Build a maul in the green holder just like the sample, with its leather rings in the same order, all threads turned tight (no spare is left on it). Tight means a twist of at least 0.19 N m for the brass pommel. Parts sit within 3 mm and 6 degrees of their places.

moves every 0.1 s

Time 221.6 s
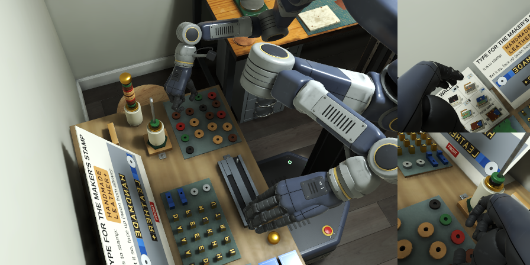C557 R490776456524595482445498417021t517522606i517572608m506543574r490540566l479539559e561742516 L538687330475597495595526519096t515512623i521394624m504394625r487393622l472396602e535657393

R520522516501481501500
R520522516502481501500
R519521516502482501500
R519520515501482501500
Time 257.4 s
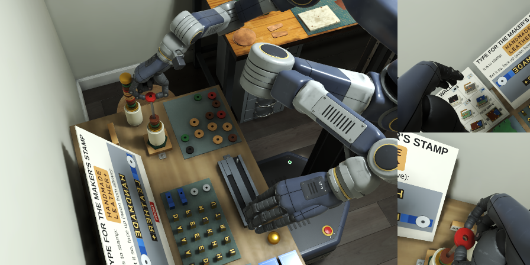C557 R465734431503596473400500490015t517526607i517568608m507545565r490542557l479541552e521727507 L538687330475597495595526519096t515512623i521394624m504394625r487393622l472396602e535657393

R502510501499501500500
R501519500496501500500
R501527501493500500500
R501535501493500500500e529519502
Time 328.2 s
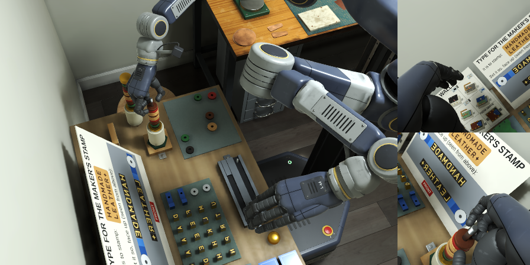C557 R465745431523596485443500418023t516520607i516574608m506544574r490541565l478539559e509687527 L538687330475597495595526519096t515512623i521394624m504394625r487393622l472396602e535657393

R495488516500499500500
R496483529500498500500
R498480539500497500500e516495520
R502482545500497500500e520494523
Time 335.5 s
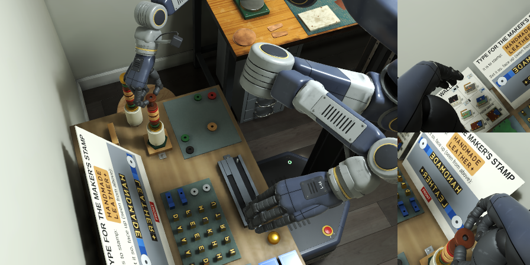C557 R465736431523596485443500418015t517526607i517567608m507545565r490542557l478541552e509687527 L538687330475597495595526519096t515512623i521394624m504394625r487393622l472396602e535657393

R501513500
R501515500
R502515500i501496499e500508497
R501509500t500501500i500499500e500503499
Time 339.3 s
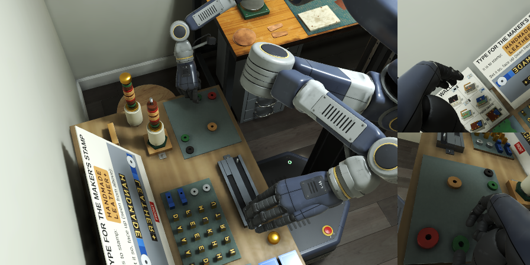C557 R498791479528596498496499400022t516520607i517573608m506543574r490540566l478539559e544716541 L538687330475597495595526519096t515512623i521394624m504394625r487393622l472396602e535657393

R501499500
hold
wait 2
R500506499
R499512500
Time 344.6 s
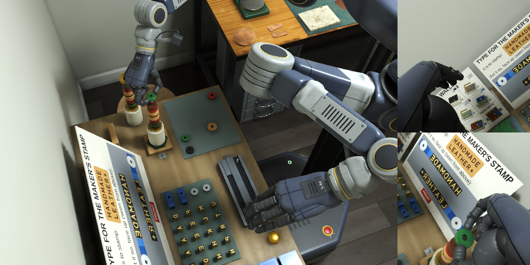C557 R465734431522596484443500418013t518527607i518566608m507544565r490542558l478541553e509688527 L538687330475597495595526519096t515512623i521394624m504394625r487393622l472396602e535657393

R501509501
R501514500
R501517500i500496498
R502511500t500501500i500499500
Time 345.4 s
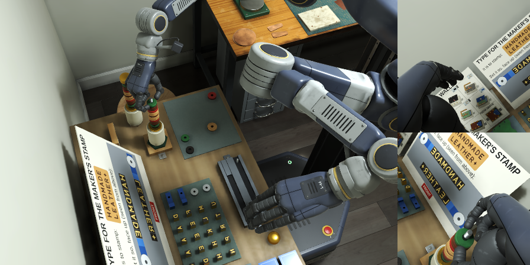C557 R465741431522596484443500418017t517524607i517568609m507544565r490542558l478541553e510692527 L538687330475597495595526519096t515512623i521394624m504394625r487393622l472396602e535657393

Rt499497499i499505499m500499504r500498503l500500502
Rm500500506r500499505l500500503
Rm500500506l500499503
Rm500500505r500500503l500500503
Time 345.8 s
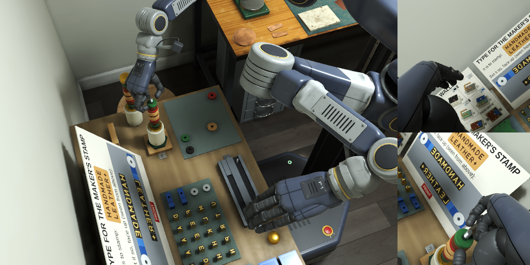C557 R465741431522596484443500418022t517521606i517573608m507544571r490541562l478540556e510692527 L538687330475597495595526519096t515512623i521394624m504394625r487393622l472396602e535657393

Rr500500502
Ri500499500r500500502l500500502
Rr500500502
hold
Rr500499501
R501498500i500499500l501499501
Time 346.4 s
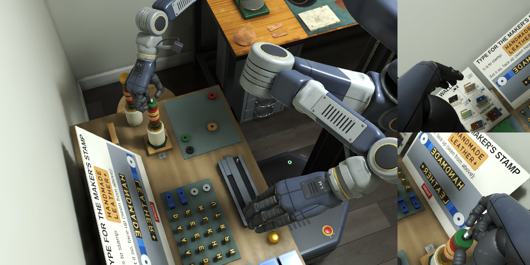C557 R465741431522596484443500418021t516521606i517572608m507543574r490540566l478540559e510692527 L538687330475597495595526519096t515512623i521394624m504394625r487393622l472396602e535657393

R499490502500501500500i500499500
R500481503500503500500i500500501e498487502
R513474498500507500500i500501500e500478507
R528472492500510500500
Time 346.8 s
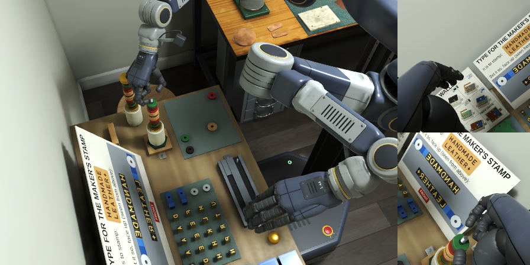C557 R468732431521596483437500422021t516521606i517572608m507543574r490540566l479539559e510686529 L538687330475597495595526519096t515512623i521394624m504394625r487393622l472396602e535657393

R541482488500512500500
R547498486500513500500
R543517486500512499500
R534531489500509499500
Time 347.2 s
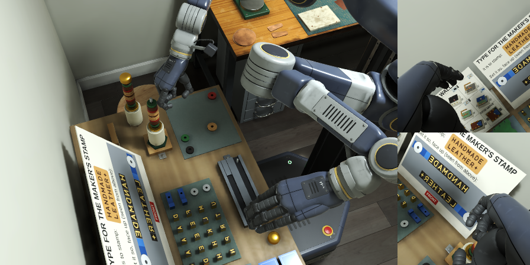C557 R486734426518596480425500434022t516521606i517573608m507543574r490540566l479539559e512681532 L539687330475597495595526519096t515512623i521394624m504394625r487393622l472396602e535657393

R521542493500505500500e500525495
R510549497500503500500e503531495
R505552499500502500500e506535495
R504552500500502500500e508535495
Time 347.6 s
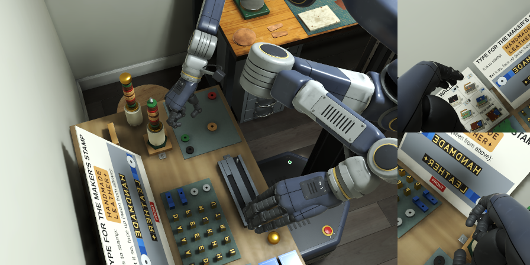C557 R490756424517596479422500438022t516521606i517573608m507543574r490540566l479539559e513694530 L538687330475597495595526519096t515512623i521394624m504394625r487393622l472396602e535657393

R503551500
R503551500500502500500
R503551500
R504550500500502501500e514531491
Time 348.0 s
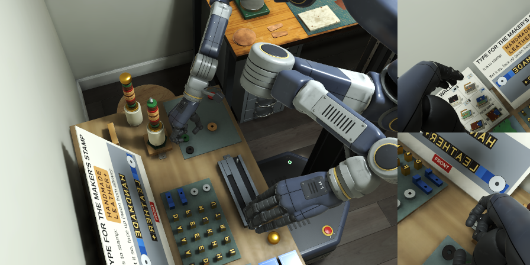C557 R491779424517596478420500440022t516521606i517573608m507543574r490540566l479539559e519709527 L538687330475597495595526519096t515512623i521394624m504394625r487393622l472396602e535657393

R503544500
R503534499
R502518500500501500500
R502505500
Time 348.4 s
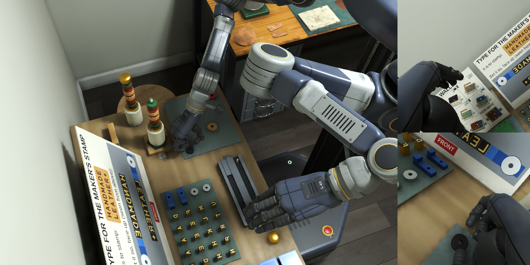C557 R492791424517596478419500441022t516521606i517573608m507543574r490540566l479539559e523718524 L538687330475597495595526519096t515512623i521394624m504394625r487393622l472396602e535657393

hold
hold
hold
hold
R501505499
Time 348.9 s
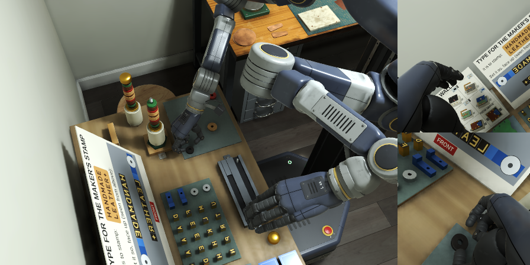C557 R492791424516596478419500441022t516521606i517573608m507543574r490540566l479539559e523718524 L538687330475597495595526519096t515512623i521394624m504394625r487393622l472396602e535657393

R501511499
R501513499
R501512500
R501507500
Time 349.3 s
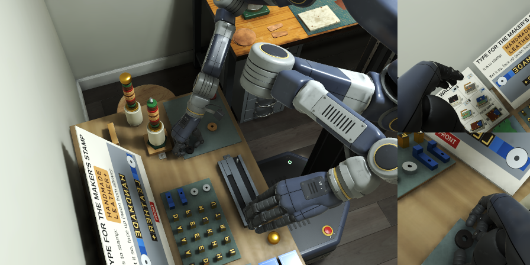C557 R492797424517596478419500441022t516521606i517573608m507543574r490540566l479539559e524721522 L538687330475597495595526519096t515512623i521394624m504394625r487393622l472396602e535657393

hold
hold
Rt500504500i500496500
Rt501505500
Ri501495500
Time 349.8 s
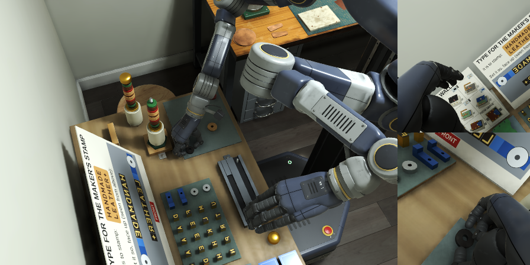C557 R492797424516596478419500441016t517525606i517569607m507543574r490540566l479539559e525721522 L538687330475597495595526519096t515512623i521394624m504394625r487393622l472396602e535657393

Ri501495500
Rt500502500i500495500
Ri500495500
Rt500499500i500499500
Rt500503499i501497498m500500498r500500498l500500498
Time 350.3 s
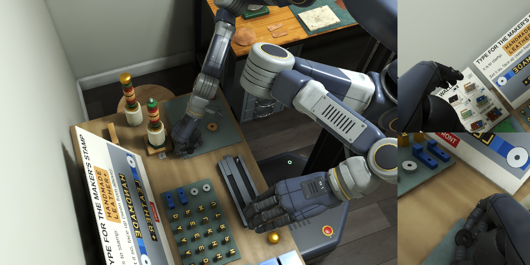C557 R492797424516596478419500441013t517526606i517565608m507543574r490540566l479539559e525721522 L538687330475597495595526519096t515512623i521394624m504394625r487393622l472396602e535657393

Rt500506498i501494497m500500497r500500497
Ri501494497m500500497l501500497
Rt500508498i501491497m500500497r500500497
Rm500500497r500500497l501501498
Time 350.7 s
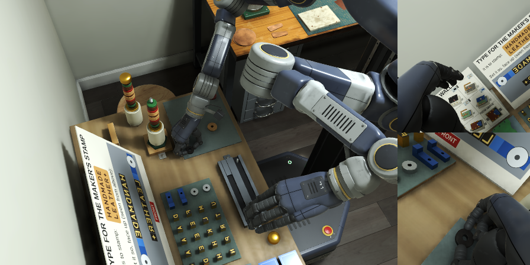C557 R492797424516596478419500441012t517527606i517565608m507543570r491540563l479539556e525721522 L538687330475597495595526519096t515512623i521394624m504394625r487393622l472396602e535657393

Rm500500497l500500498
Rm500500497r500500497l500500498
hold
R501499500m500500497r500501497l500501498
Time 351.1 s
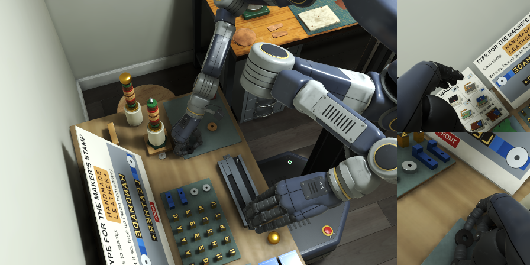C557 R492797424516596478419500441012t517527607i517565608m507543567r491540559l479539554e524721522 L538687330475597495595526519096t515512623i521394624m504394625r487393622l472396602e535657393

R501494500
R501486500
R499475502500498500500m500501498r499501499l500501499
R497466504500497500500
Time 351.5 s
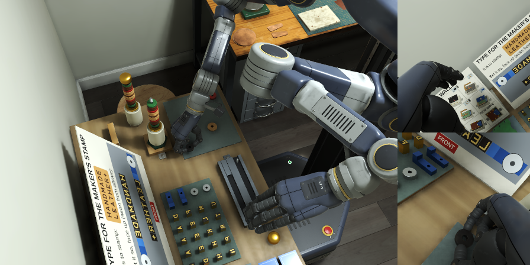C557 R491791424517596478420500440012t517527607i517565608m507544564r490541557l479541552e523717524 L538687330475597495595526519096t515512623i521394624m504394625r487393622l472396602e535657393

R496457506500496500500e479461511
R495451508500495500500r500501499l500501499e477451512
R495449508500494500500e479446510
R495448508500494500500
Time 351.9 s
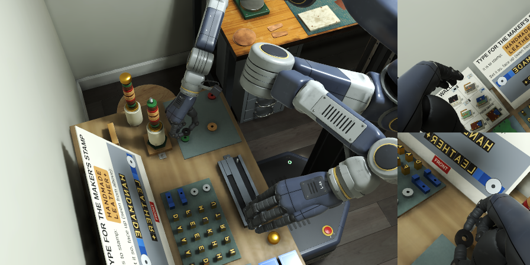C557 R489771427518596479424500435012t517527607i517565608m507544563r490542556l478542551e514698529 L538687330475597495595526519096t515512623i521394624m504394625r487393622l472396602e535657393

R494447508500494500500
R493448508500494499500
R488449506500493499500
R483451504500491500500
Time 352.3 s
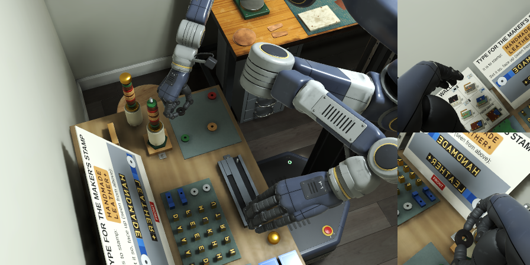C557 R485748431520596481431500428012t517527607i517565608m507544563r490542556l478542551e512674532 L538687330475597495595526519096t515512623i521394624m504394625r487393622l472396602e535657393

R478455503500488500500
R474461502500488499500
R470474499499492499500
R469489498e490509488
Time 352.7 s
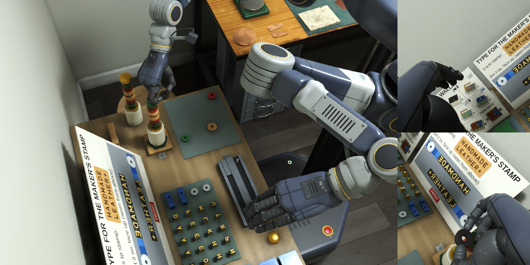C557 R473732432522596484443500418012t517527607i517565608m507544563r490542556l478542551e511673531 L538687330475597495595526519096t515512623i521394624m504394625r487393622l472396602e535657393

R476501499e491507488
R486507499
R495505499
R500501500
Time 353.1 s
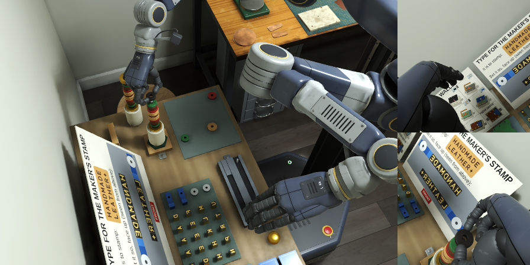C557 R465733431523596484443500418012t517527607i517565608m507544563r490542556l478542551e508675527 L538687330475597495595526519096t515512623i521394624m504394625r487393622l472396602e535657393

hold
hold
R501501500
R501503499
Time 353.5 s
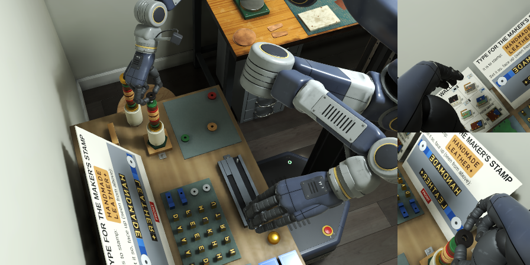C557 R465734431523596484443500418012t517527607i517565608m507544563r490542556l478542551e508675527 L538687330475597495595526519096t515512623i521394624m504394625r487393622l472396602e535657393

R501505499
R502508500
R502510500
R501510500t500506497i501493497r500501500
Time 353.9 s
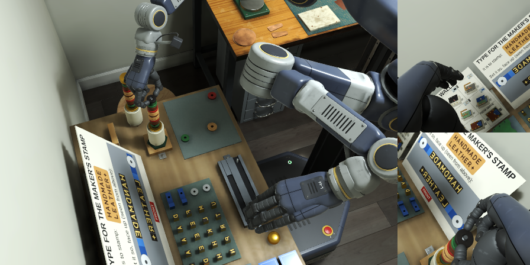C557 R465737431523596484443500418012t517527607i517565608m507544563r490542556l478542551e508678527 L538687330475597495595526519096t515512623i521394624m504394625r487393622l472396602e535657393

R501506500t500502499i500498499
Rt500499500i500501500r500499500
Rt500497500i500502500r500499500
Rt500496500i500503500
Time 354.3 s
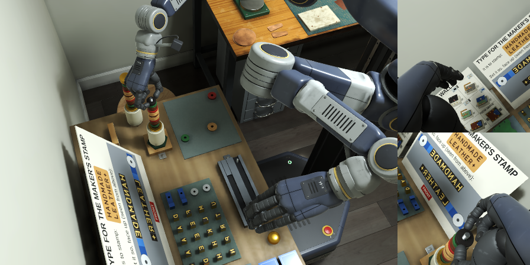C557 R465739431523596484443500418014t517526607i517567608m507544563r490542556l478542551e508679527 L538687330475597495595526519096t515512623i521394624m504394625r487393622l472396602e535657393

Rt499495500i499504500
Ri499505500m500499505r500500503l501498502
Rm500500506r500499504l500499503
Ri500502499m500501507r500499508l500498506
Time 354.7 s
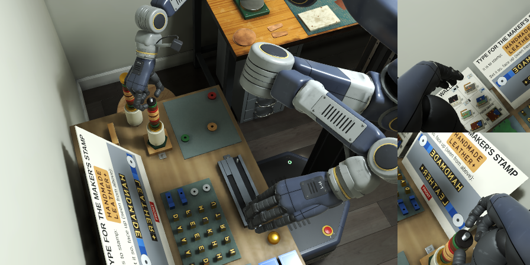C557 R465739431523596484443500418021t516521607i517572608m507544567r490541559l479541553e508679527 L538687330475597495595526519096t515512623i521394624m504394625r487393622l472396602e535657393

Rm500500506r500499506l500499504
Rm500499505
R501493500r500500502l500500502
R501485500
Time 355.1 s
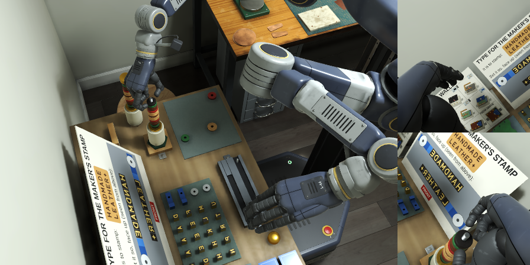C557 R465738431523596484443500418022t516521607i517572608m507543573r490540565l478540557e508678527 L538687330475597495595526519096t515512623i521394624m504394625r487393622l472396602e535657393

R502483500e498489498
R502485500l501500501
R502490499
hold
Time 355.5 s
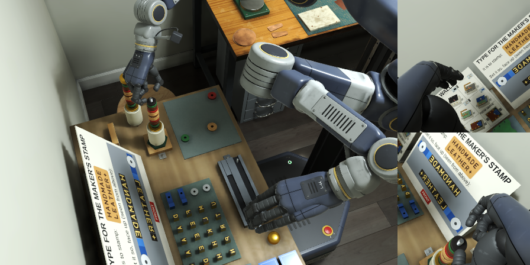C557 R465732431523596484443500418022t516521607i517572608m507543574r490540566l479540559e508674527 L538687330475597495595526519096t515512623i521394624m504394625r487393622l472396602e535657393

hold
hold
Ri500501502m500500501
Rt501496508i500508511m499501512
Rt501484516i501520517m498510532
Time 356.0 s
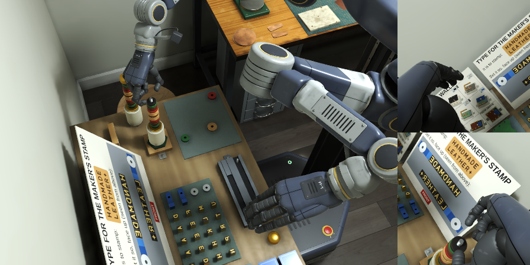C557 R465732431523596484443500418027t517519612i516578616m506543581r490540566l479540559e508674527 L538687330475597495595526519096t515512623i521394624m504394625r487393622l472396602e535657393

Rt501473515i505528513m499538546
Rt499472508i507522505m501559537
Rt499484501m502545518
Rt498494499i503503499m501528502
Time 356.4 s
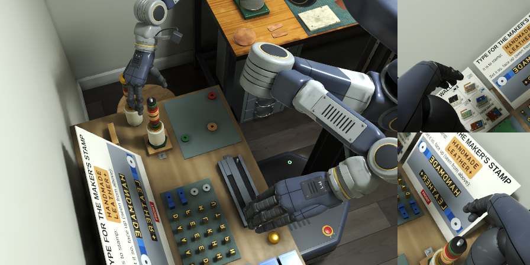C557 R465732431523596484443500418096t516490623i523605625m506598626r490540566l479540559e508674527 L538687330475597495595526519096t515512623i521394624m504394625r487393622l472396602e535657393

Rt498497500m500511500
Rt499498500m500506500
Rm500502500
hold
